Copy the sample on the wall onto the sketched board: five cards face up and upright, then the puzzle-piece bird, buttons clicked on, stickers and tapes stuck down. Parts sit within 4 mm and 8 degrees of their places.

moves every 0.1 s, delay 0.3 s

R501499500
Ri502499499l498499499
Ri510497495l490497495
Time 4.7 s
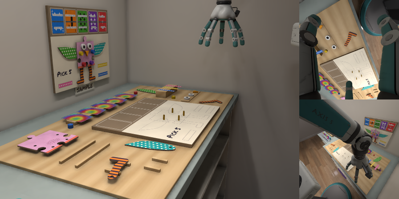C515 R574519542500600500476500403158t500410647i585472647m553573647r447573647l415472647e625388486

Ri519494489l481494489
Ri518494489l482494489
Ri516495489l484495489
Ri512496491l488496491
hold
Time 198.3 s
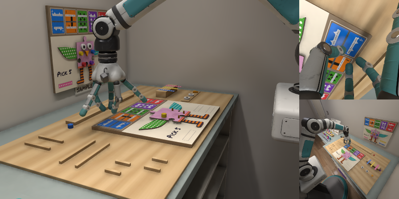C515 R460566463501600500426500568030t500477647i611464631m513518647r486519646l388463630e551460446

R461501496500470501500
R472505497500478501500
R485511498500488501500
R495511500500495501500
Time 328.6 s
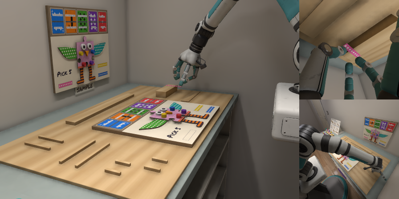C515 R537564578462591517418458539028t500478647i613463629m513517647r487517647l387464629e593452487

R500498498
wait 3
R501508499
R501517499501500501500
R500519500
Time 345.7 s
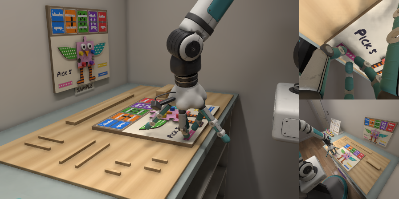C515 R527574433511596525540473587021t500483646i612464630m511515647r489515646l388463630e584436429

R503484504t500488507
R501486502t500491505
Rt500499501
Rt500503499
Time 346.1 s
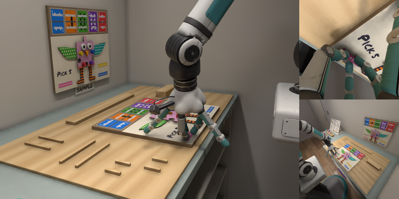C515 R527574433511596525540473588021t500482646i612464630m511515647r489515646l388463630e586436429

R501499500t500504498
hold
hold
R501490501t500497500m502503500r498502500
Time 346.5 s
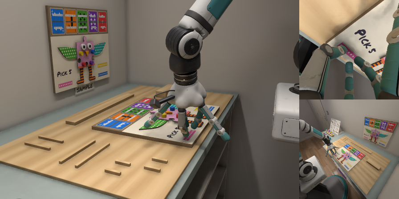C515 R526571433511596525540472587023t500480647i612464630m511515647r489515646l388463630e587435429

R501479501499499500500t500494500m504505500r496505500
R501473504498494500500t500491500m505508500r494508500
R501471507496488500500t500490500m506509500r493509500
R501474512493480500500t500489500m507510500r493510500
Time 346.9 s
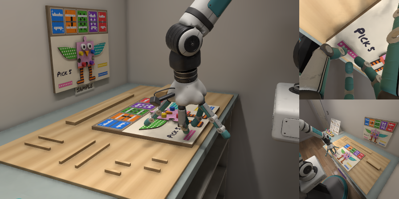C515 R526567433511596525539473588027t500478647i612464630m513517647r488517646l388463630e590434430

R501479517490473500500t500489500m507510500r493510500
R501483519489470500500t500489500m507510500r493510500
R500485519489470500500
R500486517490472500500
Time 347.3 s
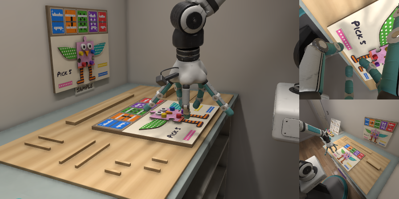C515 R526556438505598517512483598054t500465647i612464630m520528647r480528646l388463630e603431433

R500488513492478500500
R500492510494484501500
R501496506497492500500
hold
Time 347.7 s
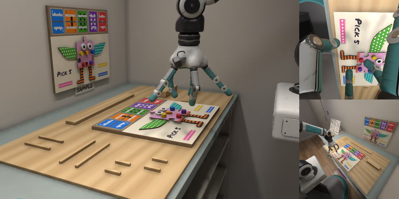C515 R526550445500600503472498596069t500457647i612464630m525535647r475535646l388463630e610431435

R501500500500500500500
hold
hold
hold
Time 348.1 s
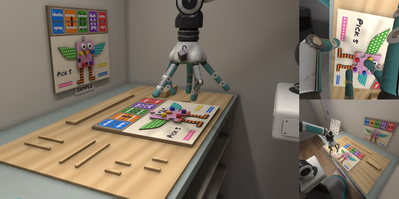C515 R526549446500600500465500594070t500457647i612464630m525535647r475535646l388463630e610431435

hold
hold
hold
hold
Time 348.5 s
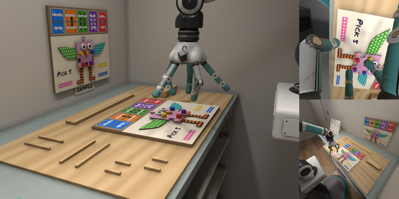C515 R526549446500600500465500594070t500457647i612464630m525535647r475535646l388463630e610431435

hold
hold
hold
hold
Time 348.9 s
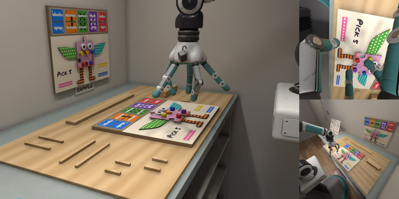C515 R526549446500600500465500594070t500457647i612464630m525535647r475535646l388463630e610431435

done
